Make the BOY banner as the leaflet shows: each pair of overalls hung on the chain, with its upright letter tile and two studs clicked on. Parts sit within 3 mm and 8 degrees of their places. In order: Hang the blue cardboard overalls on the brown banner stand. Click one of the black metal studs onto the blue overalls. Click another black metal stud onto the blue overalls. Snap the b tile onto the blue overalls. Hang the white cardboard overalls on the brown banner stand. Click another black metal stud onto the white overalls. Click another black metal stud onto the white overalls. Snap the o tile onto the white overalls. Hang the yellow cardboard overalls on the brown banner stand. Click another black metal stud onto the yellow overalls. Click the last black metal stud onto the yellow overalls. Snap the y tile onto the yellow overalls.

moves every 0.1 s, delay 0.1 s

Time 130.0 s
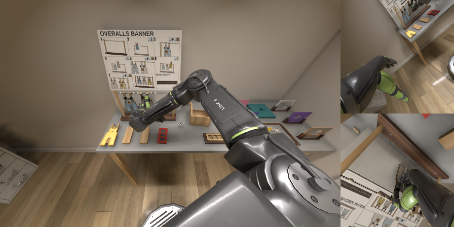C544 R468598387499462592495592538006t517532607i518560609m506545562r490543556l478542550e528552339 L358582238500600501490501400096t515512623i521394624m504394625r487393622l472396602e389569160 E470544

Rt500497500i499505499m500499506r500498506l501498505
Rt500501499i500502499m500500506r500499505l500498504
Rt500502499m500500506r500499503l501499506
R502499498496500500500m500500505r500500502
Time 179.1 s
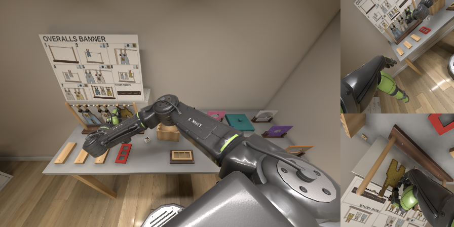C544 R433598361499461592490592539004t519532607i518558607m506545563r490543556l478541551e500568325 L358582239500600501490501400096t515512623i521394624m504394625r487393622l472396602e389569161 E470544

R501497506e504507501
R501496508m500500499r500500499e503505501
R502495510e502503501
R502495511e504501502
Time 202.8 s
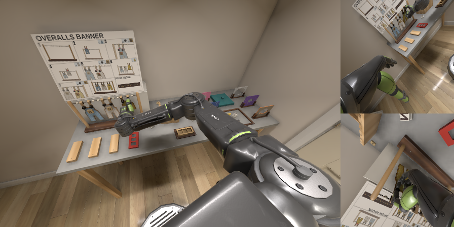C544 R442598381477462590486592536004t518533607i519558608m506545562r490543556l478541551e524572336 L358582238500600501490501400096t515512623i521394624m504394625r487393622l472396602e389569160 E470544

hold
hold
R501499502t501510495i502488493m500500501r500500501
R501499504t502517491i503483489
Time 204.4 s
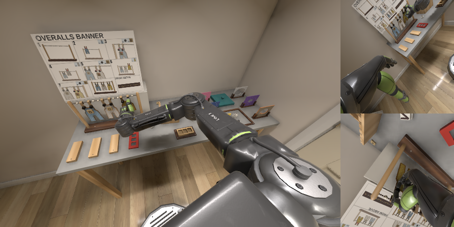C544 R442598380477462590486592536004t519533607i518558608m506545563r490543556l478541551e524573336 L358582239500600501490501400096t515512623i521394624m504394625r487393622l472396602e389569160 E470544

Rt501518489m500500499
hold
Rt501514493i503487492
Rt500505498i501495498m500500501
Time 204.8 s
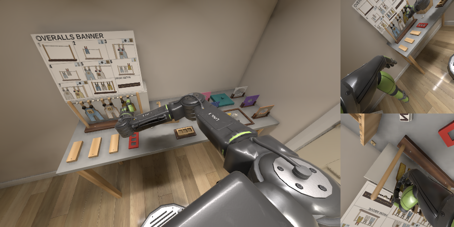C544 R442599380477462590486592536004t518533607i518558608m506545562r490543556l478541551e524573336 L358582238500600501490501400096t515512623i521394624m504394625r487393622l472396602e389569160 E470544

Rt500499500i500501500m500500501
Rt500496500i500503499
Rt500495500i499506499
R501499499t499495500i499507500m500499505r500498503l500500503
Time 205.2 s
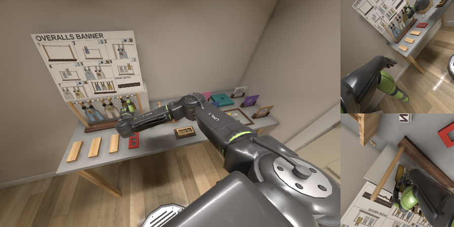C544 R442599380477462590486592536007t518530607i518560608m506545563r490543556l478541551e524573336 L358582238500600501490501400096t515512623i521394624m504394625r487393622l472396602e389569160 E470544

Rt499499499m500500506l500499503
Ri500502500m500500506r500498507l501498506
R501498499499500500500t500502500m500500505r500500504l500499503
R502498498494500499500t500501500m500499505r500500503l500500503e498494501
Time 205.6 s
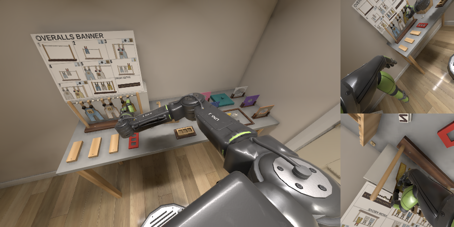C544 R442599380477462590486592535012t518528606i518566608m506545570r490541562l479540556e524573336 L358582238500600501490501400096t515512623i521394624m504394625r487393622l472396602e389569160 E470544

R503497496489500497500r500500502l500500502
R503496495487500497500
R503496495487500497500r500500502
R503496494490500497500r500500502l501500501
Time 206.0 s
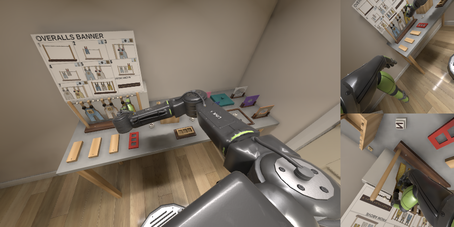C544 R443599378476478595489597520011t518529606i518566608m506544574r490541564l478539558e525570337 L358582238500600501490501400096t515512623i521394624m504394625r487393622l472396602e389569160 E470544

R503498491493500498500
R504499489496501499500r500499501
R505499487498501500500t499494500i499506500
R505499484499500501500t499493500
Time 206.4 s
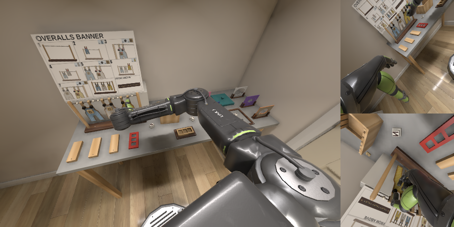C544 R444599374476488596492599511011t518528606i518566608m506544574r490540566l479539559e526568337 L358582238500600501490501400096t515512623i521394624m504394625r487393622l472396602e389569160 E470544

R508499482497499503500i499505500
R520500482488498507500
R533500485479497512500
R541500496474497517500
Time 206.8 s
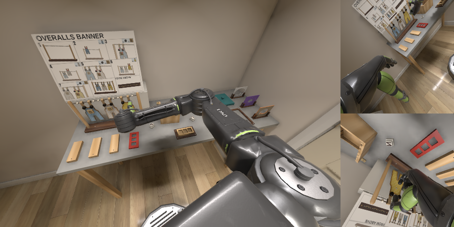C544 R450600366474499597484599497021t517522606i517572608m506544574r490540566l479539559e532569338 L358583238500600501490501400096t515512623i521394624m504394625r487393622l472396602e389569160 E470544

R545500507470499520500
R544501514468502522500
R540500516468505522500
R538499517469509522500
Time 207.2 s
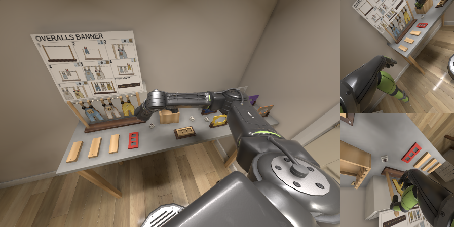C544 R467602369469533589456578456021t517522606i517572608m506544574r490540566l479539559e561570338 L358582238500600501490501400096t515512623i521394624m504394625r487393622l472396602e388569160 E470544

R537499518470513521500
R537500518471516519500
R538500518472518516500
R539501518473521514500
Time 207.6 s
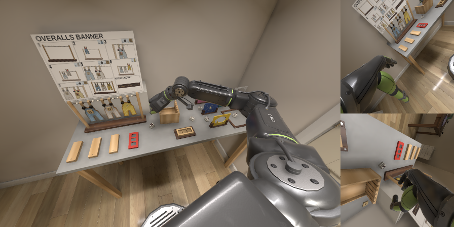C544 R483603376472561574427536442021t517522606i517572608m506544574r490540566l479539559e581569331 L358582238500600501490501400096t515512623i521394624m504394625r487393622l472396602e388569160 E470544

R539501518474524511500
R540502518475525508500e518491490
R541502519476526505500e514491492
R541502518480524501500
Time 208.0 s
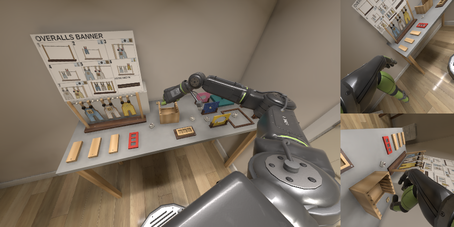C544 R501605383484583553406504466021t517522606i517572608m506544574r490540566l479539559e591567326 L358582238500600501490501400096t515512623i521394624m504394625r487393622l472396602e388569160 E470544

R538503516483521499500
R528502513488515498500
R519501508493509498500
R509501503497504499500
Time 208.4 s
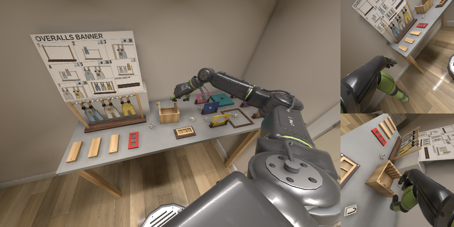C544 R516607389497594535400499492021t517522606i517572608m506544574r490540566l479539559e594565324 L357582238500600501490501400096t515512623i521394624m504394625r487393622l472396602e388569160 E470544

R503500501
hold
R501499499
B501500500
B509497500
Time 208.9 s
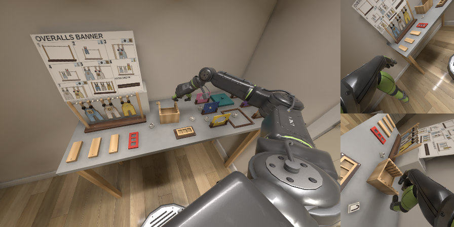C544 R517607390498594534400500495021t517522606i517572608m506544574r490540566l479539559e594565324 L357582238500600501490501400096t515512623i521394624m504394625r487393622l472396602e388569160 E470544

B521493500
B532490500
B534490501
B527492501
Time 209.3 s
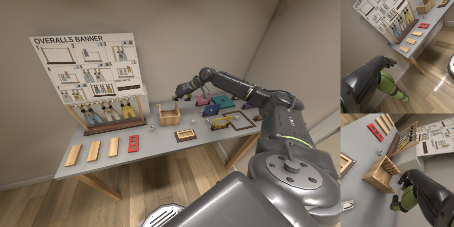C543 R517606391498594534400500495021t517522606i517572608m506544574r490540566l479539559e593565326 L357582239500600501490501400096t515512623i521394624m504394625r487393622l472396602e387569162 E470544

B513496500
hold
hold
hold
